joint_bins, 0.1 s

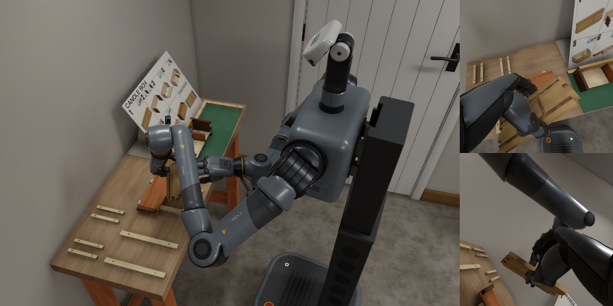R joints 28 16 -79 111 -59 -62 66, 414 184 209, 80 25 -54, 38 48 79, 44, tips 17 17 124, 26 77 124, 6 77 124, -13 40 66. L joints 29 49 -21 123 64 -100 82, 507 153 191, -36 -47 -81, -81 -27 52, 70, tips 17 -3 124, 27 -89 125, 6 -89 125, -14 -43 56. Torso joints 722. Base. Camera -102 900 1162, 33 -64 -70, -90 -44 -3

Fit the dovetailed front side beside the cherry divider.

129 128 129 125 128 130 130 100 128 132 128 128 125 128 128 124 128 128 128 128 128 128 128 128 128 128 128 145 128 128 128 128 128 128 128 128 128 128 128 128 128 128 128 128
